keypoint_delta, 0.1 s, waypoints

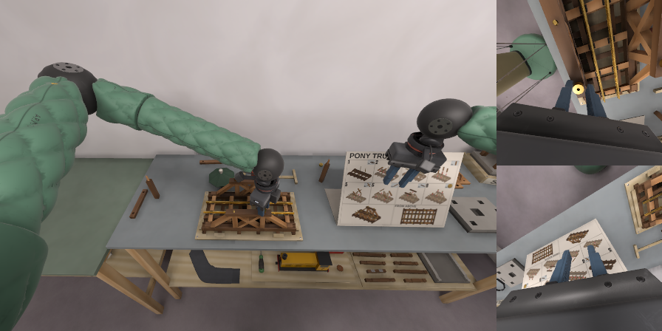R 434 434 389, 0 100 1, -96 0 28, 32. L 51 568 384, 0 100 0, 52 0 85, 26. Base. Head 1 43. Camera 1599, 0 69 73, 100 0 0

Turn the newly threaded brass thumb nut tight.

R499502499501499500501499500 L500502499468500505530500493 B500500500 E499500
